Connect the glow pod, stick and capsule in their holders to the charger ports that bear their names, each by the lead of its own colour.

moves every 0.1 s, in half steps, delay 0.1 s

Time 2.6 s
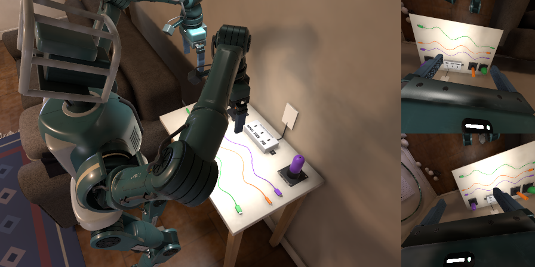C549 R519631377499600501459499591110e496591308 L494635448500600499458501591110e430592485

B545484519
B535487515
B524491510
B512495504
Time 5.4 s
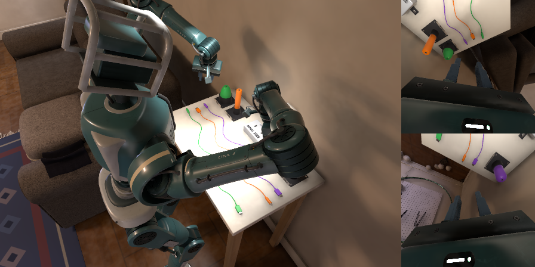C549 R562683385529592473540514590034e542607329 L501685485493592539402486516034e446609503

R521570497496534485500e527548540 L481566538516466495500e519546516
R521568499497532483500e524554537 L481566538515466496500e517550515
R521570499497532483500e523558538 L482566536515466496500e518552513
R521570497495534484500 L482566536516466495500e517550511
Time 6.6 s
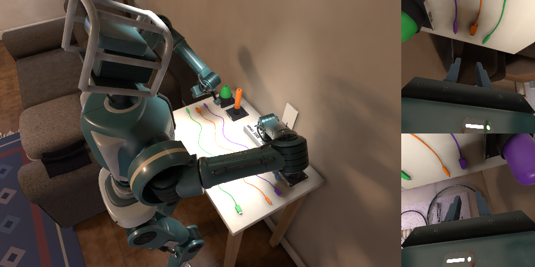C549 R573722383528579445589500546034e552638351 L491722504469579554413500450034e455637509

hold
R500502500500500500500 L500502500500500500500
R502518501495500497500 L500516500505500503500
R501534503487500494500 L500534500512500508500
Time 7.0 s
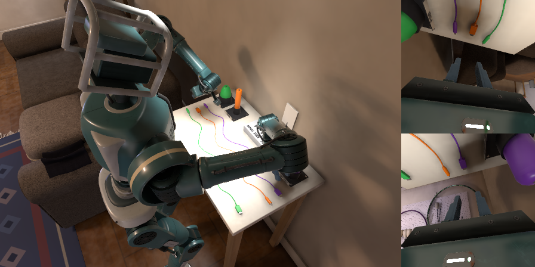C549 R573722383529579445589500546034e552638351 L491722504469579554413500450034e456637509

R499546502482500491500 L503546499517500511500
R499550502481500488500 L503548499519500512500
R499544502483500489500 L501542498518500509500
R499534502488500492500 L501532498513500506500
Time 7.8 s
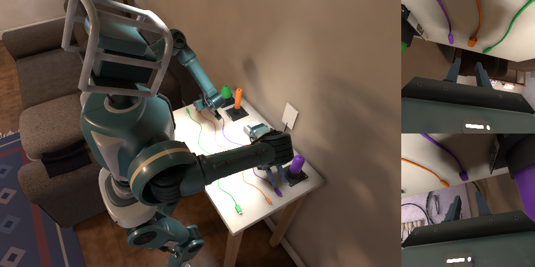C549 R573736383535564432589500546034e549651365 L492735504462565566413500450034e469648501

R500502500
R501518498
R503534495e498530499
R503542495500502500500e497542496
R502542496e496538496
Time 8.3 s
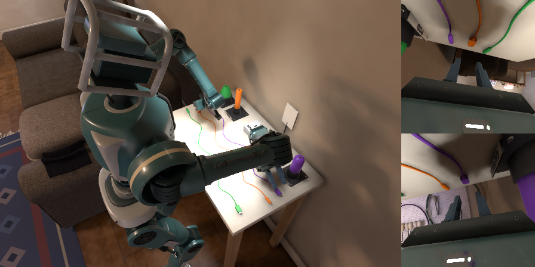C549 R573739383535564432589500546034e549654365 L492735504462565566413500450034e469648502

R501538498
R500532500
R500522500
R500512500
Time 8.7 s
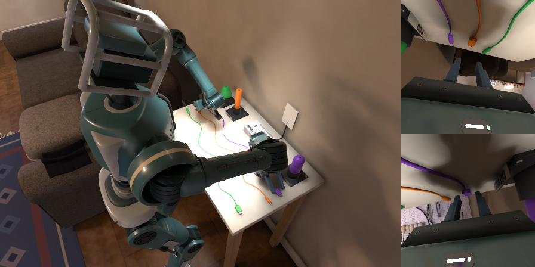C549 R573747382534564432589500545034e548661366 L492735504462565566413500450034e469648502

hold
R498504499
R498504499502500501466
hold
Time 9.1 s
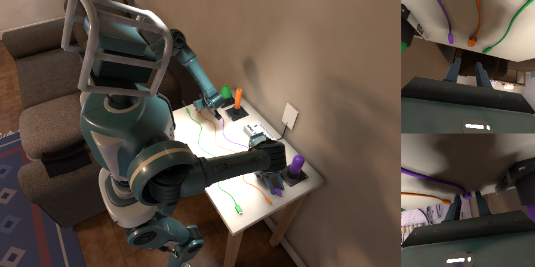C549 R573748382535564431589500545034e548662366 L492735504462565566413500450034e469648502

R502504501
hold
hold
hold
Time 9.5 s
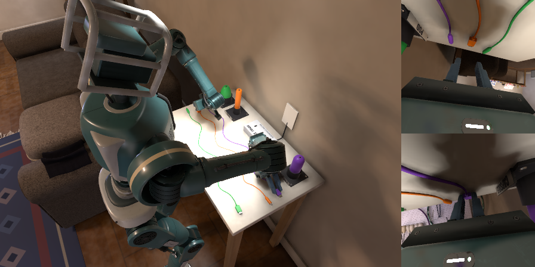C549 R573748382534564431589501545017e548662366 L492735504462565566413500450034e469648501

hold
hold
R498480504504500500500
R492458507508500502500
R482446518516500508500
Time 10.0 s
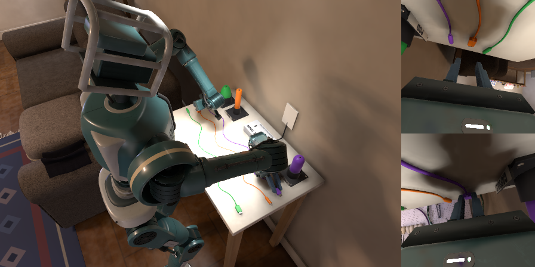C549 R573746383534566433589499545017e548661365 L492735504462565566413500450034e469648502

R471450528524500514500
R467458540530500517500
R464466547531500518500
R462474555533500519500
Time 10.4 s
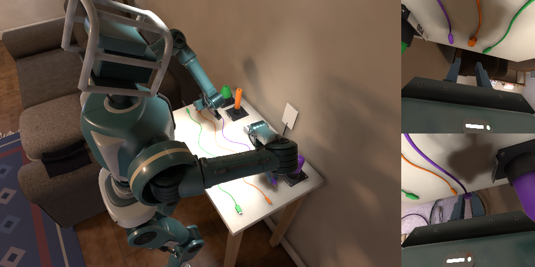C549 R567736390527580447589500545017e551651358 L492735504462565566413500450034e469648502

R462478559533498519500
R464482560531498518500
R465484563533500519500
R467488566533500519500
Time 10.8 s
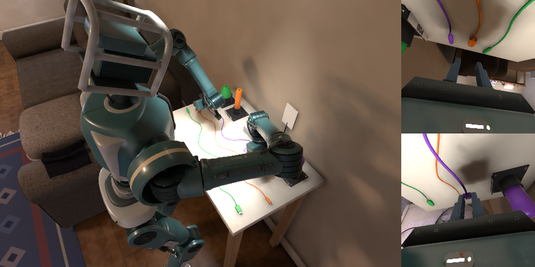C549 R559731402516593468589500546017e553647353 L492735504462565566413500450034e469648502

R469490567531500518500
R472490571532500516500
R474490572534500517500
R475492573533498519500
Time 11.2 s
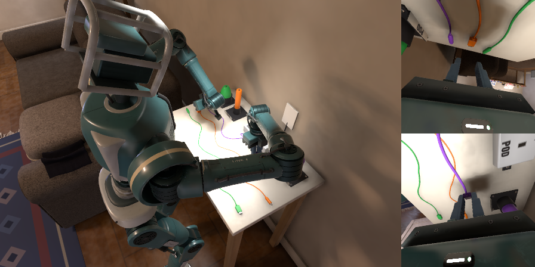C549 R553729417504599491589500546017e553649352 L492735504462565566413500450034e469648502

R480494573533498519500
R482496573534500517500
R485494575534500517500
R487496576534500517500
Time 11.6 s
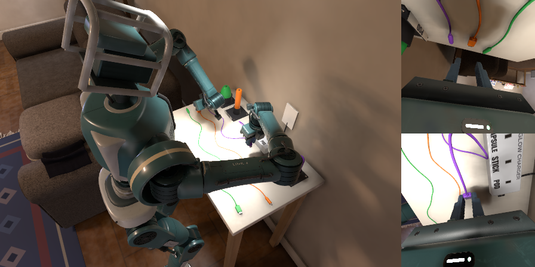C549 R548728433491598515588500547017e553654352 L492735504462565566413500450034e469648502

R492498574533500519500
R497500574533500519500
R503500575534498517500
R508504569532498516500
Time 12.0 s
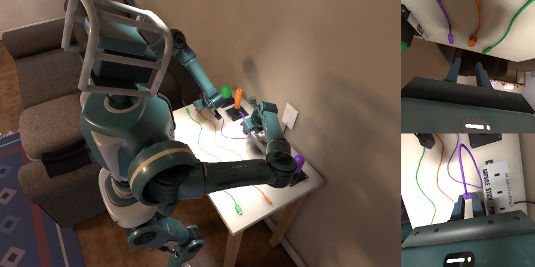C549 R547727449479590538588501547017e551662355 L492735504462565566413500450034e469648502

R515508561530500515500
R517512546525502512500
R518512531520500510500
R513508515511500505500
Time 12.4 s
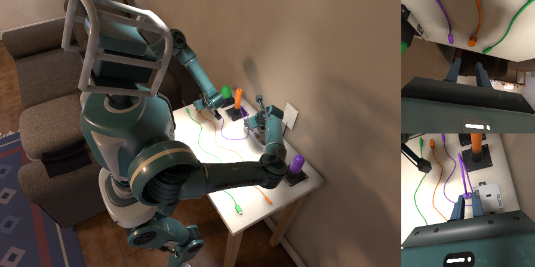C549 R550729460470578555588500547017e547671359 L492735504462565566413500450034e469648502

hold
hold
hold
R515502505
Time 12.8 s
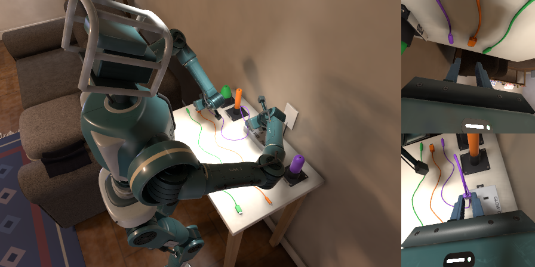C549 R551730462469576557588500547017e546674360 L492735504462565566413500450034e469648502

R530504512
R538506514
R538510514
R529514510
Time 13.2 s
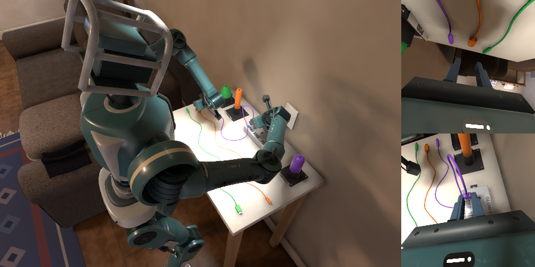C549 R558731464469576557588500548017e544674365 L492735504462565566413500450034e469648502

R519518507
R509516504
R505514503
R505510503
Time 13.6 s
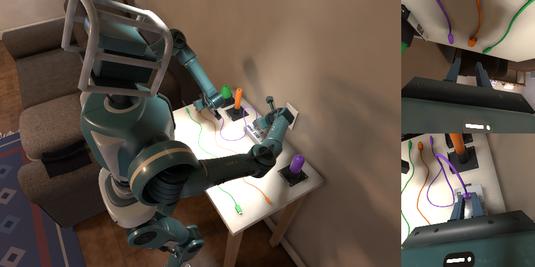C549 R561734465469576557588500548017e541675371 L492735504462565566413500450034e469648502

R507506504
R509504504
R509504504
hold
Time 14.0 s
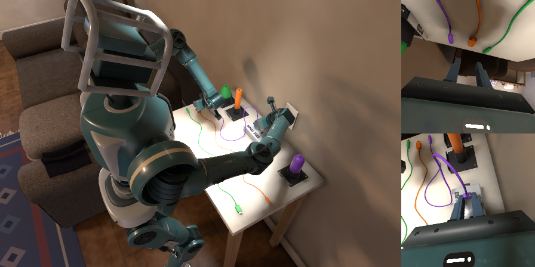C549 R562735466468576557588501548017e540675374 L492735504462565566413500450034e469648502

hold
hold
R504508500
R502512496
R500518496
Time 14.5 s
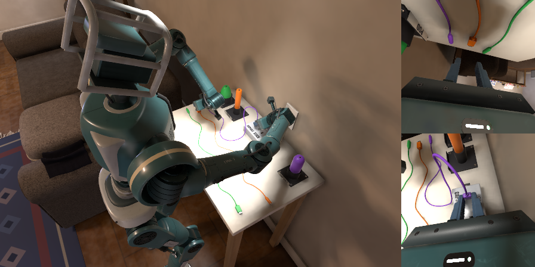C549 R562735466468576557588501548017e539675374 L492735504462565566413500450034e469648502

R502524496
R502526496
R502526496
hold
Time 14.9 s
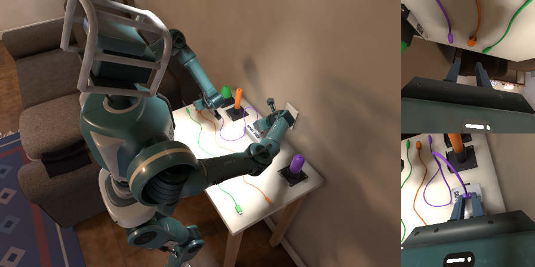C549 R562736465468575559588500548017e540676373 L491735504462565566413500450034e469648502

R501514498
R503504499
R502496501
R502494501
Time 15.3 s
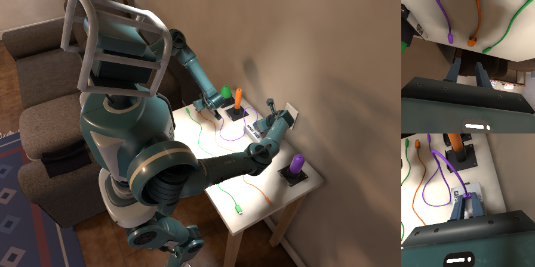C549 R562737465469575558588500548017e539676374 L492735504462565566413500450034e469648501

R502492501
hold
hold
R500500500500500500500
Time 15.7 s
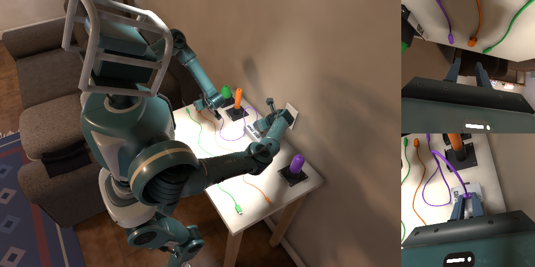C549 R562737466469576557588501548017e540676374 L492735504462565566413500450034e469648502

hold
hold
hold
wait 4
R500500500500500500517 L499518502500502500500e494520504
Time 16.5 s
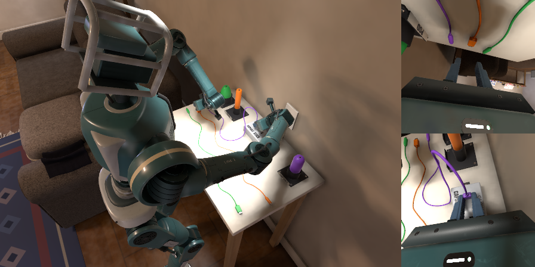C549 R562737466469576557588501548017e539675374 L492735504462565566413500450034e469648502

L496536504500504500500e491540505
L495544506502504501500e496542500
R501498498498500499500 L498542504e503532495
R506486492488500492500 L500536500500502500500
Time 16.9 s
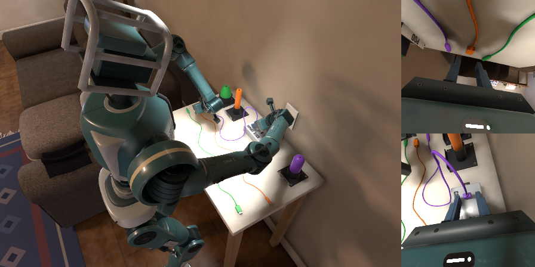C549 R562737466469576556588501548034e539675374 L491743505463564567412500452034e468654502

R511472483476500486500 L500530500e500528496
R512466479469500482500 L500522500e493526501
R512470479469500482500 L499514502e489520504
R506482487479500488500
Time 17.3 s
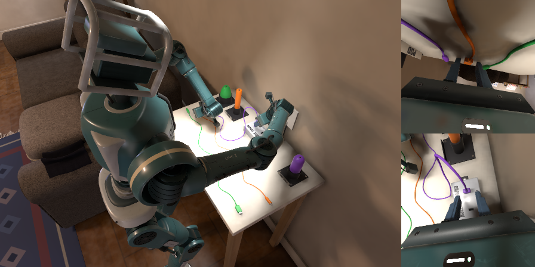C549 R564731462477588542588500548034e542669374 L491748505463564567412500452034e468660501

R503494495
hold
L500502500500500500466
hold
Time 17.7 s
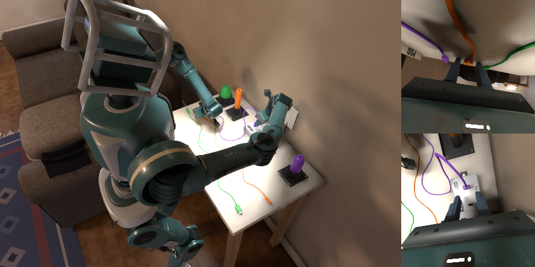C549 R565730461481591537588500548034e542665376 L491748505463564567412500452035e467661501

hold
L501502503
hold
L501502503
hold
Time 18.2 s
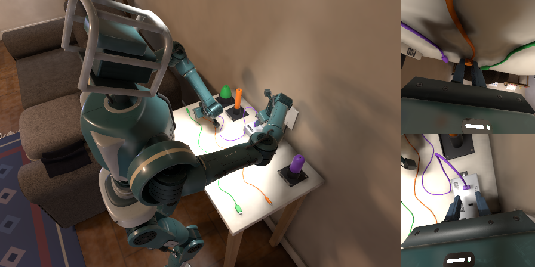C549 R565730461481591537588500548034e542665376 L491748505463564567412500452017e468661501

hold
R500478487491502496500 L504478497498502499500
R500456469479502492500 L509452491496502496500
R495446442472504489500 L520438481485500490500
R485454421469504487500 L530440470475498488500
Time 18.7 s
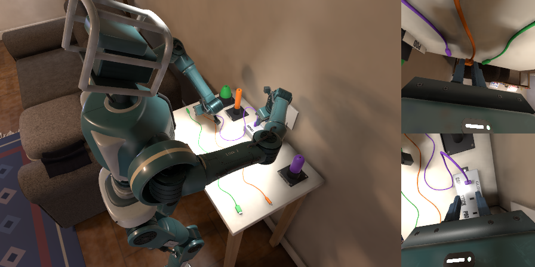C549 R565724457484595528588501547034e544661374 L492742503466567566412500453017e466658503

R478468409467504486500 L540444464470500485500
R472482404467504486500 L547450459469500482500
R467492399465504485500 L553454457469500482500
R466498398464504487500 L556458454468500484500
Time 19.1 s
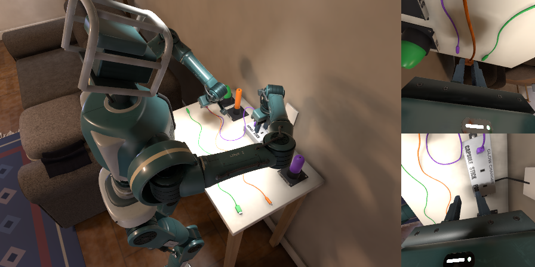C549 R559718437496600506590501543034e550650363 L501731495474583549412501453017e462649506

R465504400464504487500 L559460453466500483500
R463508399464504487500 L560462451467500481500
R463510399465506485500 L561466450467500481500
R462512401467506486500 L563468449467500481500
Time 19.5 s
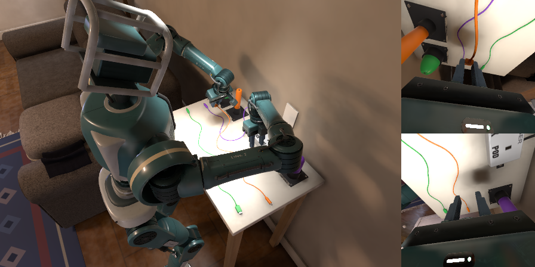C549 R552718416506598481592503540034e552645356 L514722485486595527412500453017e460646507

R463516404467504486500 L564470447467500481500
R463518404464504487500 L564472447469500482500
R461520403464504487500 L566476448469500482500
R462522405464506487500e499506506 L566478448467500481500
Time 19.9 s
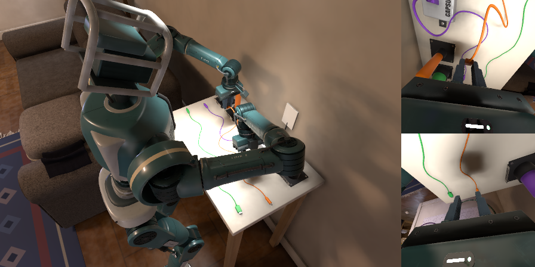C549 R544721396515589457593502536034e553643353 L528716474498600504412500452017e462646506

R461526407465506485500 L568482444467500481500
R462528410465504485500 L569488445467500481500
R466534416466504488500 L571496446467500481500e524520483
R469540427470504488500 L568506449469500482500e520528483
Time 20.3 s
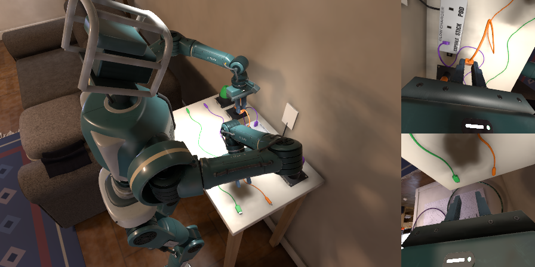C549 R535727376522574436594501533034e552646354 L542712462511597479412500452017e466650503

R476544448481504493500 L563524453469500482500
R484540470490502497500 L555544460467500481500
R493526488 L540558473467500481500
L523562485471500481500
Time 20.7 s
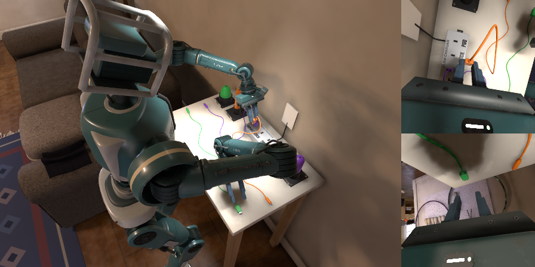C549 R531735366524564427595500531034e551654357 L555718453523587457412500452017e471659499

L510556494476500486500
R500500500 L503544499481500488500
L501526503
L499510502496500498500
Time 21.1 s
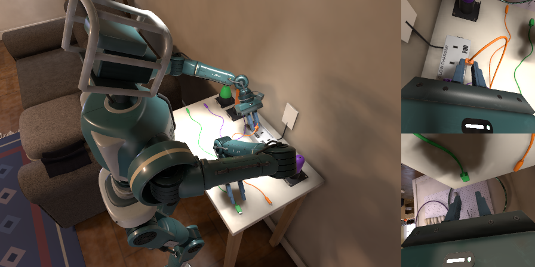C549 R531736366524564427595500531034e551655357 L557729451531576444412501452017e468671498

hold
hold
hold
L513502506
L527504513
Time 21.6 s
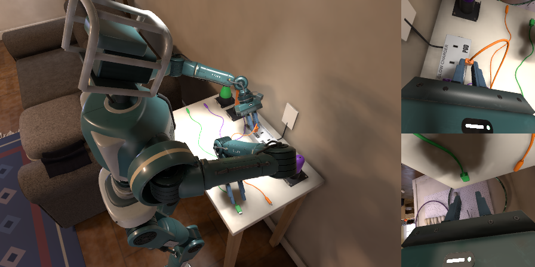C549 R531736366524564427595500531034e551655357 L557730452532576443412500452017e467673498

L533508519
L533512519
L524518514
L516520508
